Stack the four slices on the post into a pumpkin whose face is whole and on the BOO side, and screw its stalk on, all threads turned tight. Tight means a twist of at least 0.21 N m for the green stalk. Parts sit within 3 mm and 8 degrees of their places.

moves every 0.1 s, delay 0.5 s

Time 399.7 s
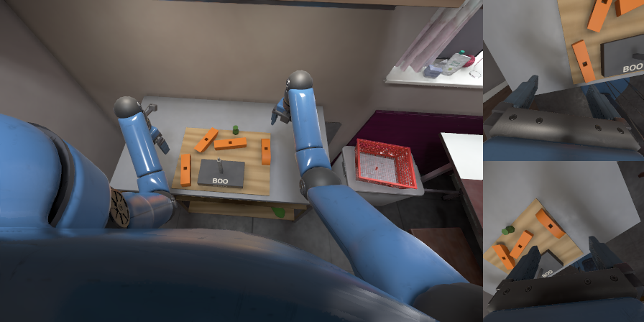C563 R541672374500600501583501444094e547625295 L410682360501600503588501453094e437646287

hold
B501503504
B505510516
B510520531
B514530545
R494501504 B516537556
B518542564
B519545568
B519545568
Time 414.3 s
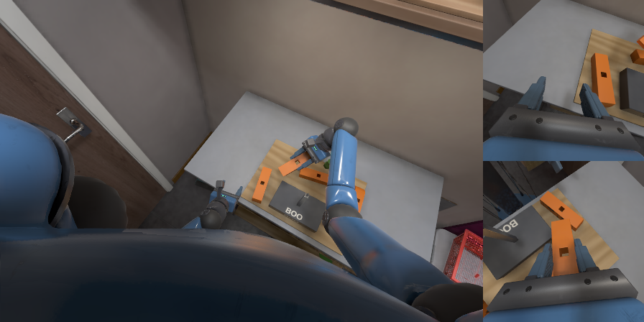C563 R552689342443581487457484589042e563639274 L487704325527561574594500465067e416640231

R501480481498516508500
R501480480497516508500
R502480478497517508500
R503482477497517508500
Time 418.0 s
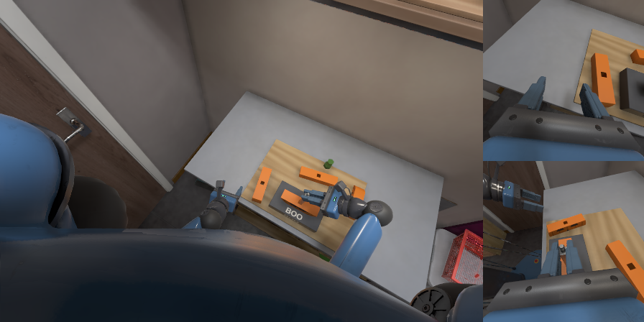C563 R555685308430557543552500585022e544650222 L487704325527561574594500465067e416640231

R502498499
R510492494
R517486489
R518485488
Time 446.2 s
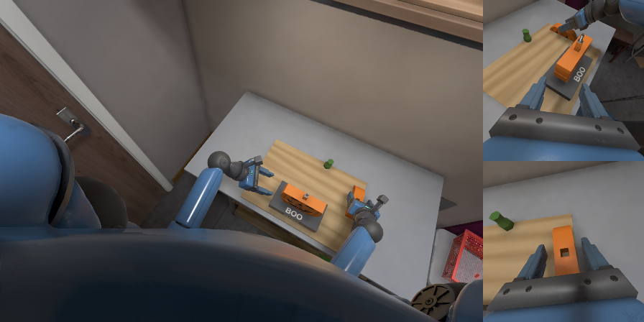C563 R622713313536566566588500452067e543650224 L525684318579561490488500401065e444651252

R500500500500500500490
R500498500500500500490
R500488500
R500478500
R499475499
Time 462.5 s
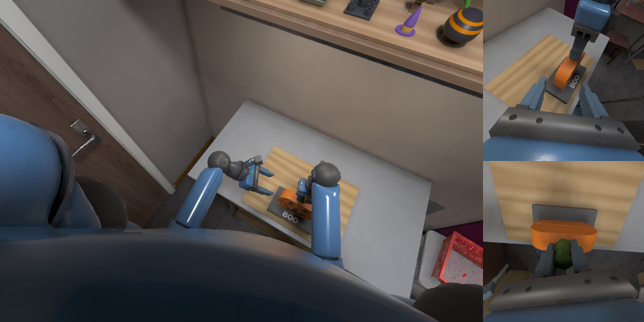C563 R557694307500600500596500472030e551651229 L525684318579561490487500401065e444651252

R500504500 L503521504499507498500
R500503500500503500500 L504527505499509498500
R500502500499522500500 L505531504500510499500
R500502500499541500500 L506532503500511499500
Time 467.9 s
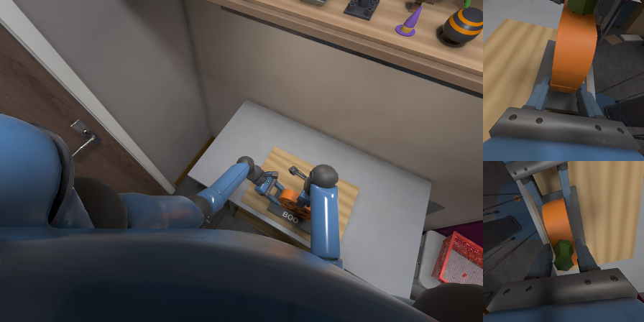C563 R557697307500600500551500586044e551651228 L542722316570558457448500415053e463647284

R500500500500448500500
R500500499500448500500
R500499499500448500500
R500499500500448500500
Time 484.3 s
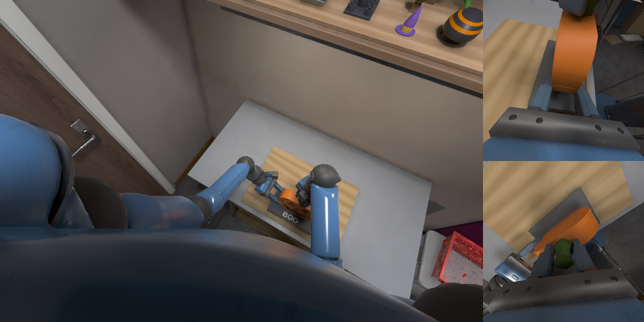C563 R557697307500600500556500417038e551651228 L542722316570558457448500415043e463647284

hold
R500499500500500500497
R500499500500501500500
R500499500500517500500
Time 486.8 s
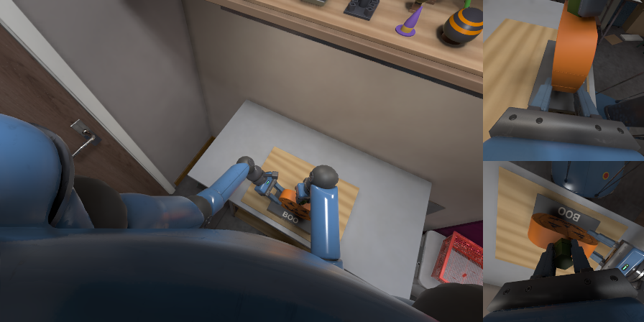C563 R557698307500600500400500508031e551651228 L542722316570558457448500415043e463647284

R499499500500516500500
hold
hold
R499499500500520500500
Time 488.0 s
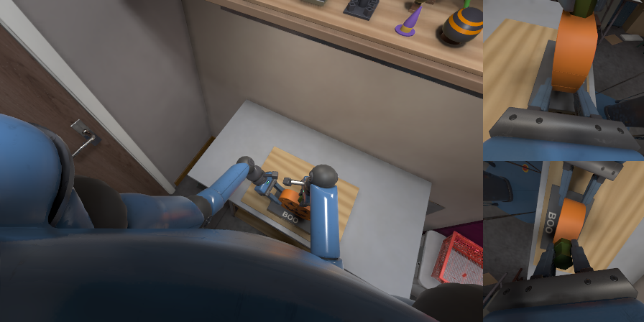C563 R557698307501600500517500599031e551651228 L542722316570558457448500415043e463647284

R500500499500546500500
R500500499500529500497
R500499500500510500497
hold
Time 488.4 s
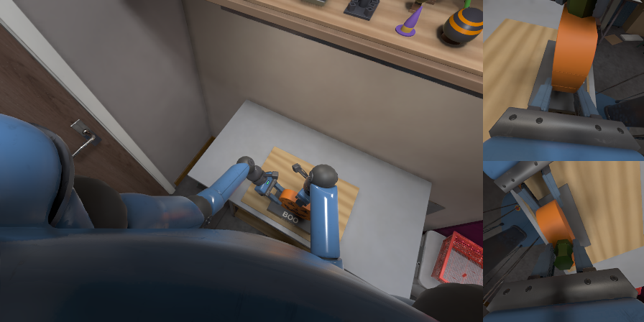C563 R557698307500600500580500560036e551651228 L542722316570558457448500415043e463647284

hold
hold
hold
hold
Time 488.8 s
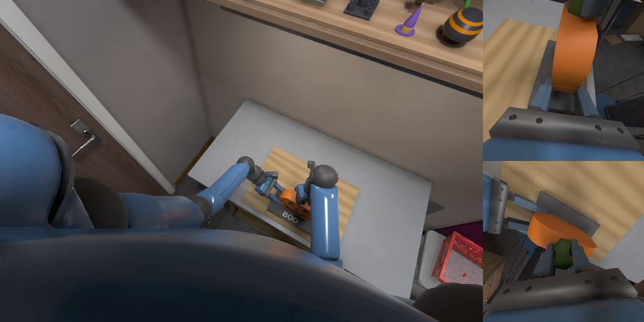C563 R557698307500600500599500511033e551651228 L542722316570558457448500415043e463647284

R500500500500500500497
R500500500500500500513
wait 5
R499499500500497500500
R499499500500479500500
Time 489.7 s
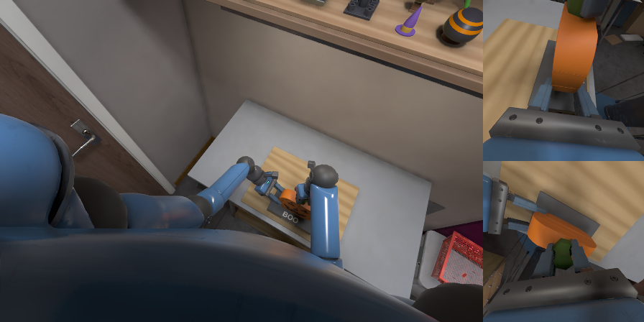C563 R557698307500600499599500511032e551651228 L542722316570558457448500415043e463647284

R500500500500460500500
R500500499500452500500
R500500499500451500500
R500499500500451500500
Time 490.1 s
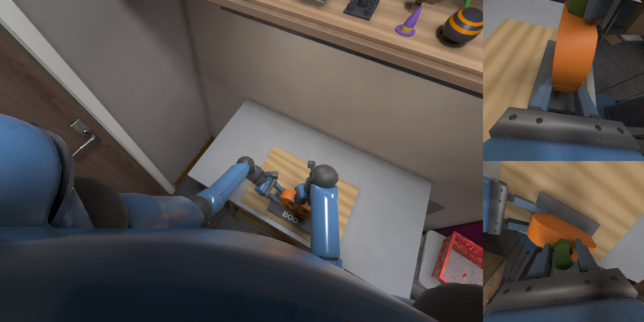C563 R557698307500600500599500512045e551651228 L542722316570558457448500415043e463647284

R500499500500451500500
R500499500500451500500
R500500500500451500500
R500500500500451500500
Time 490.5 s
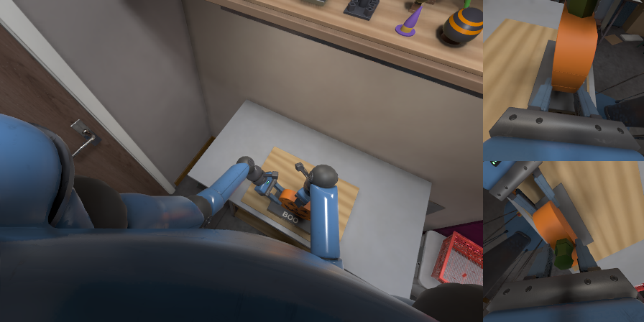C563 R557698307500600500576500566045e551651228 L542722316570558457448500415043e463647284

R500500500500450500500
R500499500500450500500
R500499500499451500500
R500500500499451500500
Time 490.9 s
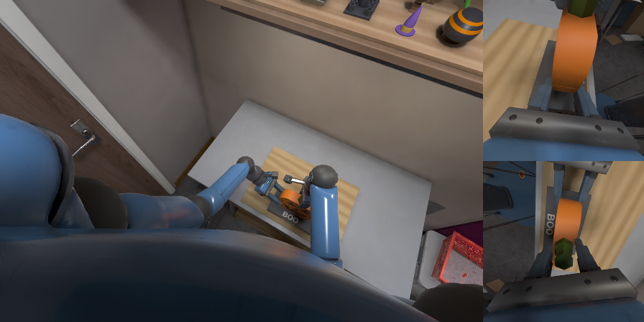C563 R557698307501600500510500599045e551651228 L542722316570558457448500415043e463647284

R499500500500451500500
R499500500500451500500
R500499500500451500500
R500499500500451500500
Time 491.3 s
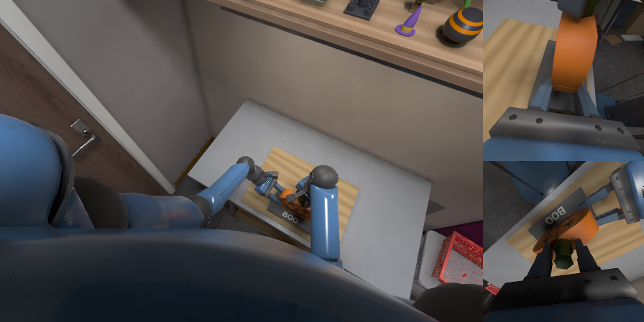C563 R557698307500600500438500578045e551651228 L542722316570558457448500415043e463647284

R500500499500451500500
R500500500500450500500
R500499500500450500497
R500499500500451500500
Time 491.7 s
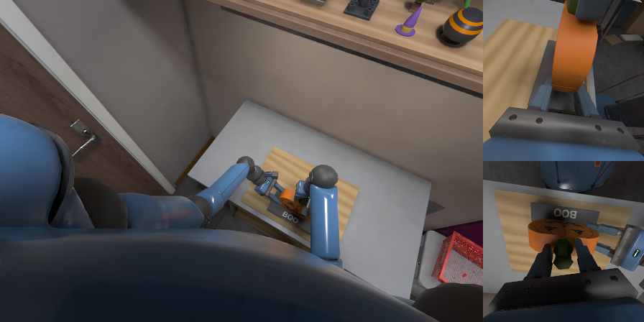C563 R557698307500600500401500514045e551651228 L542722316570558457448500415043e463647284

R500500500500454500500
R500500500500472500497
R500500500500491500500
R500500500500499500497
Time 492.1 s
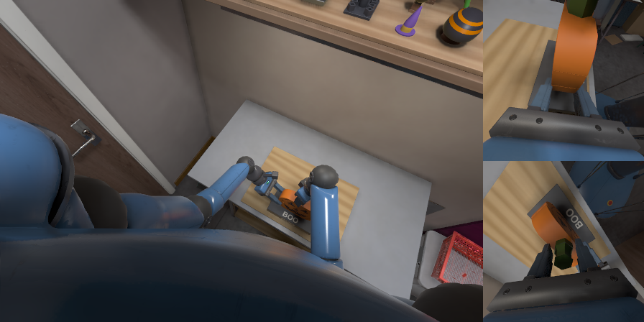C563 R557698307500600500419500442045e551651228 L542722316570558457448500415043e463647284

hold
R499499500500500500497
hold
R500500499500500500497
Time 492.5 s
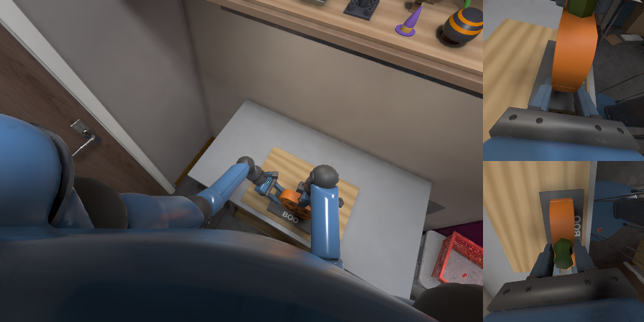C563 R557698307500600500460500409039e551651228 L542722316570558457448500415043e463647284

hold
R500500500500501500497
hold
hold
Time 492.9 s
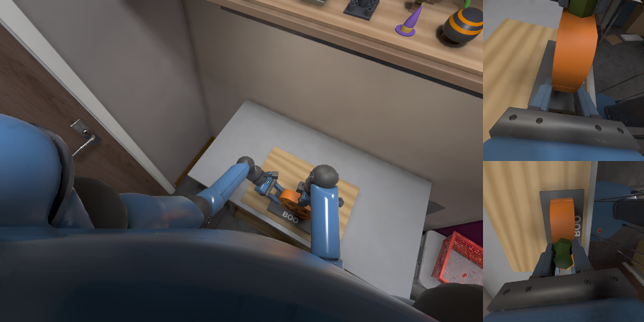C563 R557697307500600500460500408033e551651228 L542722316570558457448500415043e463647284

R500500500500523500500
R500500500500547500497
R500500499500554500500
R500500499500555500497
R500500499500555500500
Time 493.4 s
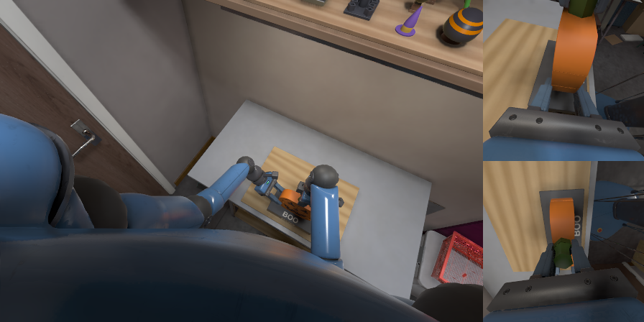C563 R557697307500600500460500408032e551651228 L542722316570558457448500415043e463647284

R500500500500555500497
R500500500500554500497
R500500500500551500497
R500500500500532500500
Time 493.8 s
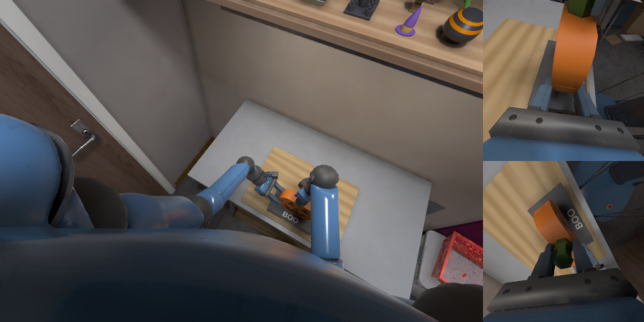C563 R557698307500600501412500452035e551651228 L542722316570558457448500415043e463647284

hold
R500499500500502500500
hold
hold
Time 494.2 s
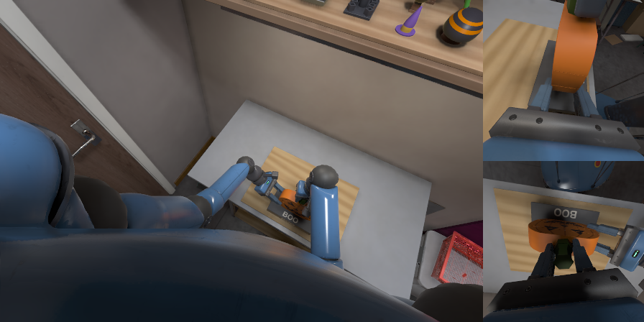C563 R557698307500600500405500532036e551651228 L542722316570558457448500415043e463647284

hold
hold
hold
hold
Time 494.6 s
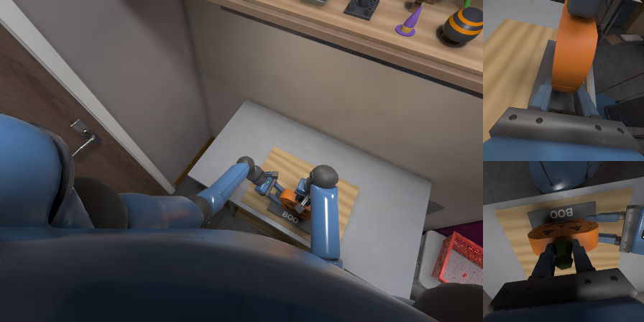C563 R557698307500600500413500549035e551651228 L542722316570558457448500415043e463647284

hold
R500498500500500500521 L499499500500500500524
hold
hold
hold
L500500500
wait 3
R500494499 L497498502
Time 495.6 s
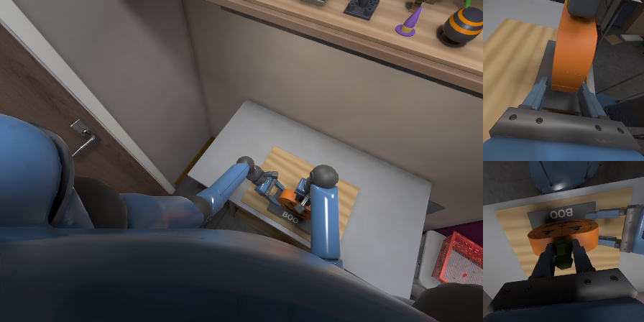C563 R557698307500600500413500549039e551651228 L542722316570558457448500415066e463647283

R499482499501500500500 L492494505
R499470500506500499500 L485490508
R499464499512500499500 L478487513
R500467496516500499500 L476485514
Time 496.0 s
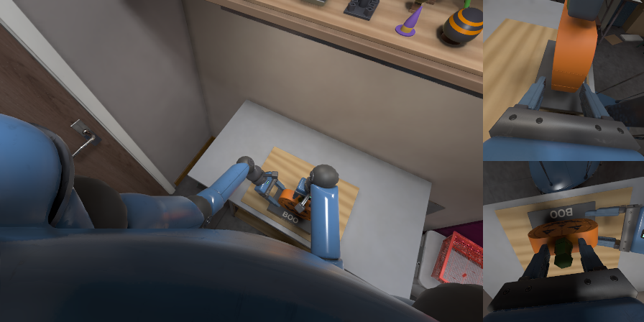C563 R557697307500600500413500549056e551651228 L542722316570558457448500415067e463647284

R500476494518500499500 L477485513
R500484492518500499500 L481488511
R500489491518500499500 L486491508
R500493492515500499500 L491494505
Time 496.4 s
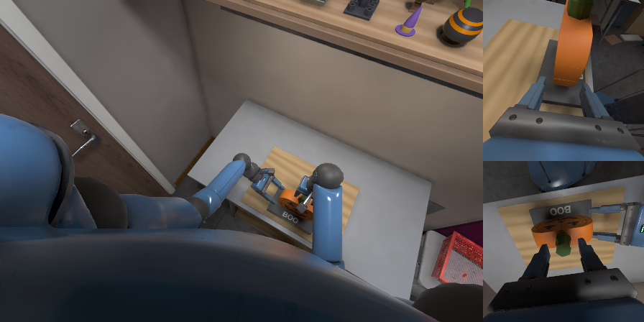C563 R557688307501600507413497549056e551651227 L537719319570558457448500415067e461647283

hold
hold
L500500501
hold
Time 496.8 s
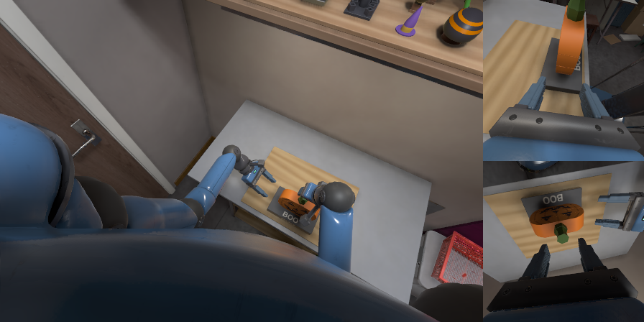C563 R557678304503594533413486547056e550649212 L528713325570558458448500415067e457648282

hold
hold
R500500499
R500501499
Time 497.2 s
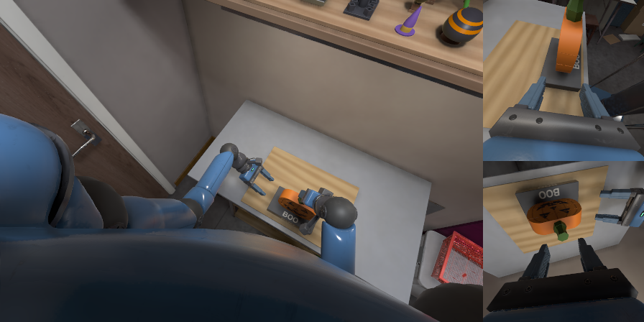C563 R557677303503591542413482545056e549646202 L526712326570558457448500415067e457648282

hold
hold
hold
R499501503497495499494 L502501498
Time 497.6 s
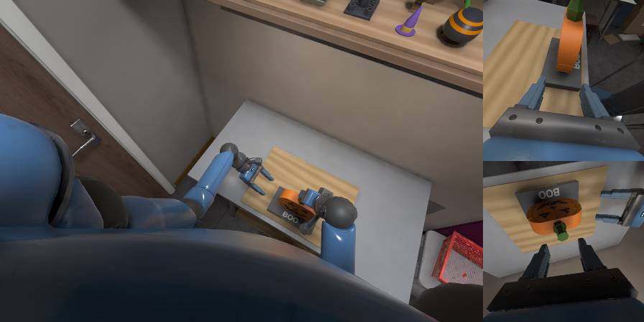C563 R557677303503591542413482545056e549646201 L526712326570558457448500415067e457648282

R499503507494489498500 L505503496
R500504507492486498500 L507504496
R501505506490485497500 L508505496
R500506505490484497500 L510506494
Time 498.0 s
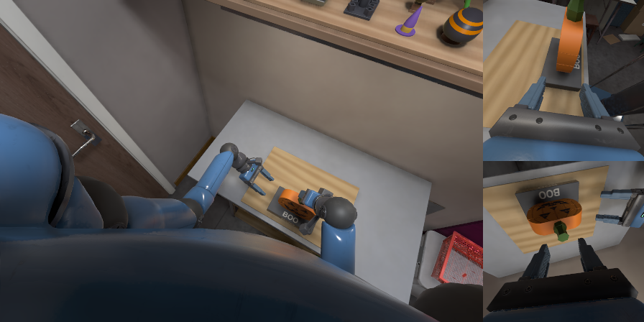C563 R557677302503591542413482545056e549646201 L526712326570558457448500415067e457648282

R500507504490484497500 L512507493
R500508502490484497500 L514508492
R500509501490484497500 L514508491
R500511502490485497500 L513508492
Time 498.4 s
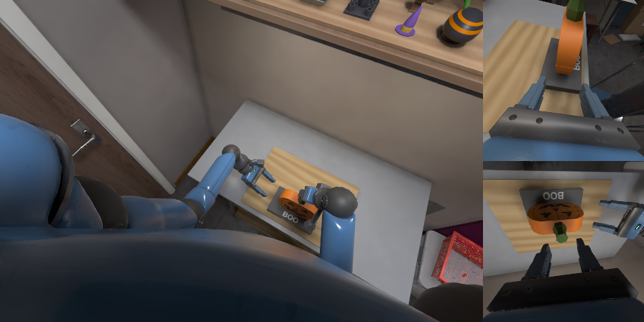C563 R556679305499594533406488531050e549648209 L528713324570558457448500415067e457648282

R500514502491485497500 L512507493
R500520501491485498500 L510506494
R501524499492487498500 L509505495
R501522500495492498500 L507504495
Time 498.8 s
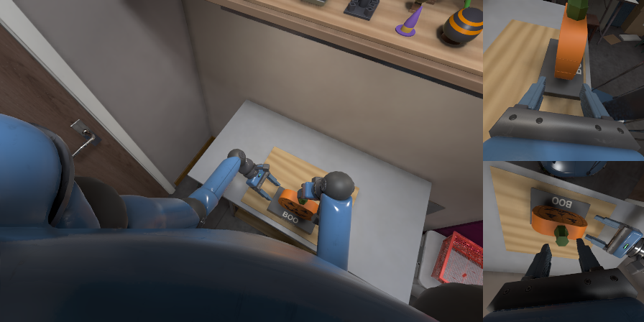C563 R556682306498598518400496508050e550650220 L534717321570558457448500415067e459648282

R500517500 L506503496
R500511499 L505503497
R500507499 L504502498
hold
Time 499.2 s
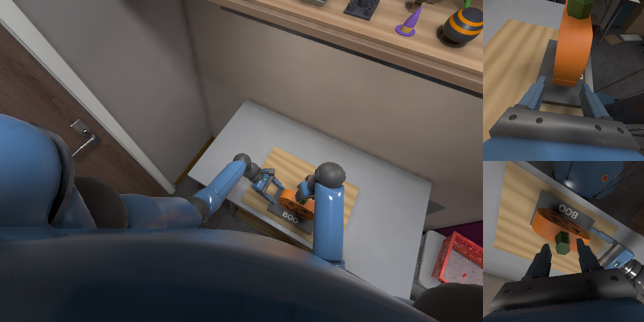C563 R557690307499600503401499485050e551651227 L539720318570558457448500415067e461647283

hold
R500500500500500500494 L500500500499500500494
hold
hold
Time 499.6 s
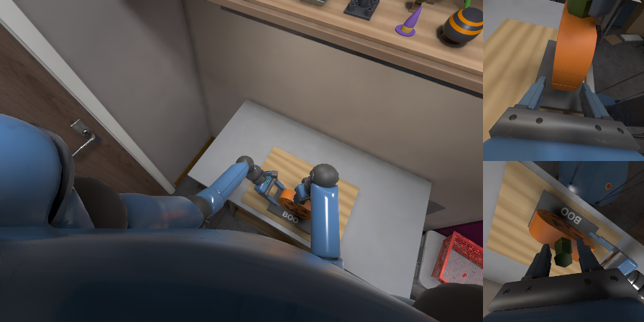C563 R557697307500600500402500480050e551651229 L542721316570558457448500415067e463647284

L500500499500500500494
hold
R499499499500500500494 L500499500500500500494
hold
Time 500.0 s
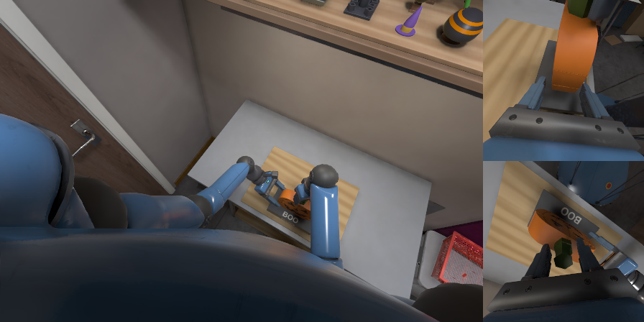C563 R557697307500600500402500480050e551651228 L542722316570557457448499415066e463646284

R500500500500500500494 L499500500500500500494
hold
R500500500500500500494 L500500500500500500494
hold
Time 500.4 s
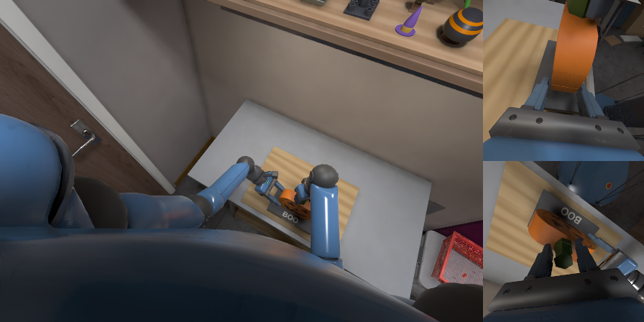C563 R557697307500600500402500480038e551651228 L542722316570557457448499415049e463646284

R500500500500500500494
hold
hold
R500500500500510500500
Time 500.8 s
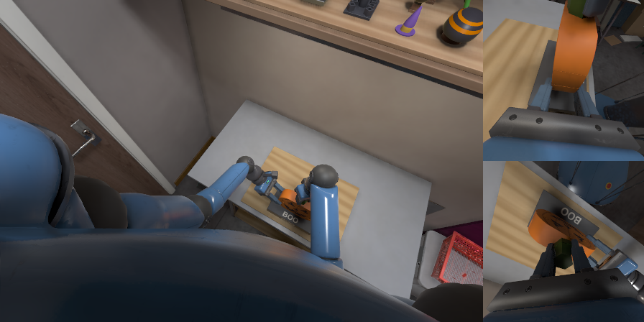C563 R557697307500600500402500480031e551651228 L542722316570557457448500415043e463646284

R500500500500518500500
R500500500500513500500
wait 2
R500500500500523500500
R500500500500547500500
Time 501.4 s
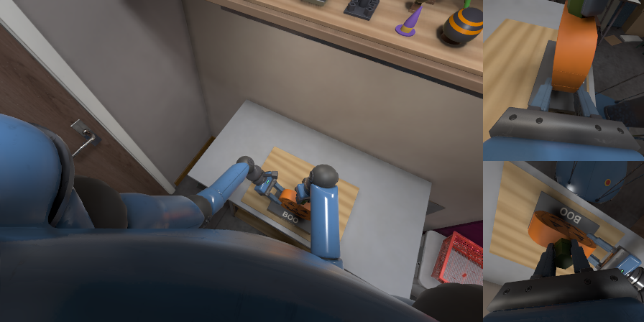C563 R557697307500600500400500491031e551651228 L542722316570557457448500415043e463647284

R500500500501554500500
R500500500501554500500
R500500500500554500500
R500500500500551500500
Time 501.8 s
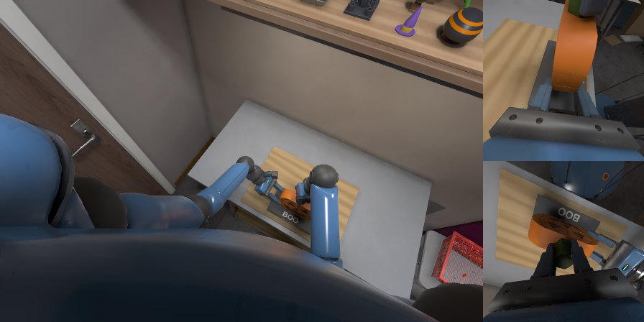C563 R557697307500600500400500503031e551651228 L542722316570557457448500415043e463647284

R500500500500532500500
hold
R500500500500503500500
hold
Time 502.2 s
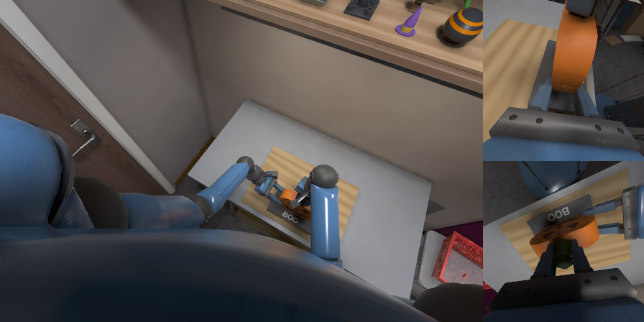C563 R557697307500600500434500575031e551651228 L542722316570557457448500415043e463647284

hold
R500500500500524500500
R500500500500547500500
R500500500500554500500
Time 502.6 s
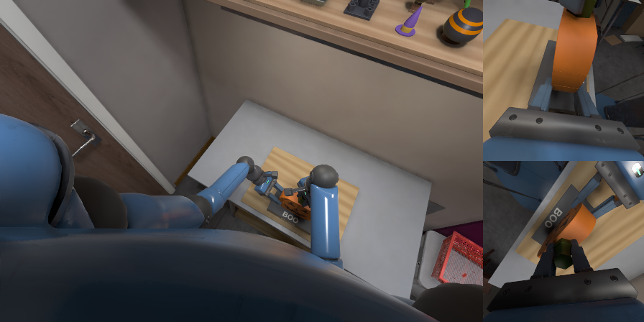C563 R557697307500600500466500594031e551651228 L542722316570557457448500415043e463647284

R500500500500555500500
R500500500500555500500
R500500500500551500500
R500500500500533500500
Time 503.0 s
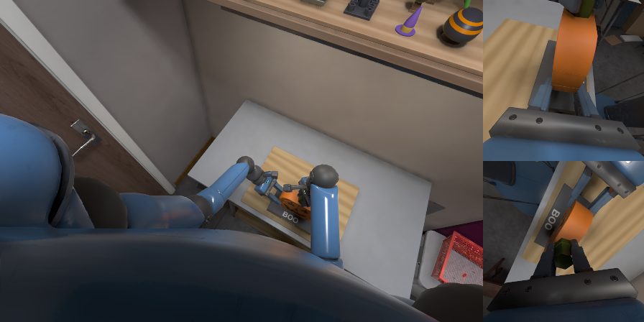C563 R557697307500600500490500600031e551651228 L542722316570557457448500415043e463647284

hold
hold
hold
R500500499500502500524 L500499500500500500524
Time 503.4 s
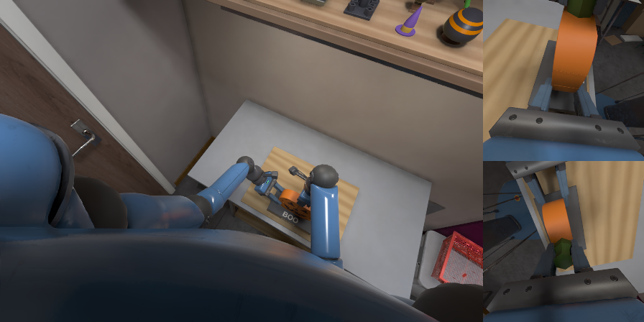C563 R557698307500600500566500575031e551651228 L542722316570557457448500415043e463647284

hold
hold
hold
hold
hold
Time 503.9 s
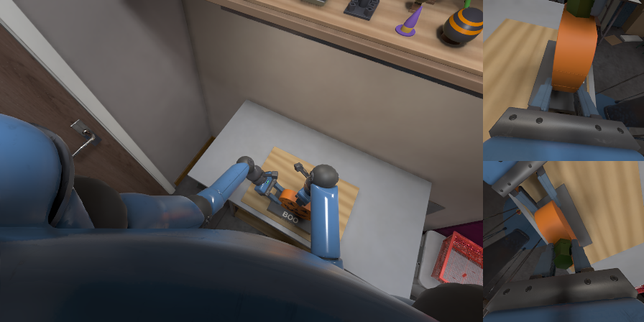C563 R557698307500600500578500562032e551651228 L542722316570557457448500415043e463647284

R500493501501500500500 L497498501
R500480501 L491495505
R500470499505500499500 L484491509
R500464498512500499500 L479487513
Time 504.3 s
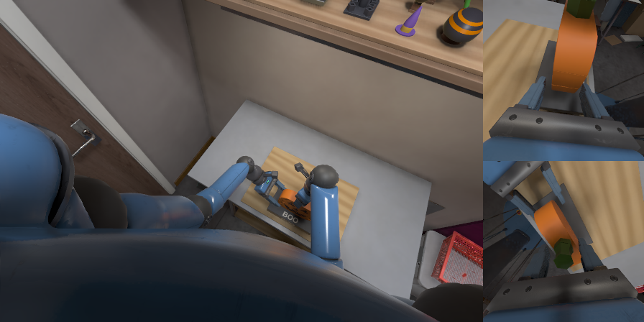C563 R557698307500600500579500561056e551651228 L542722316570557457448500415067e463647284

R499467496516500499500 L476485513
R499476494518500499500 L477485513
R499484492519500499500 L481488511
R500489491519500499500 L486491509
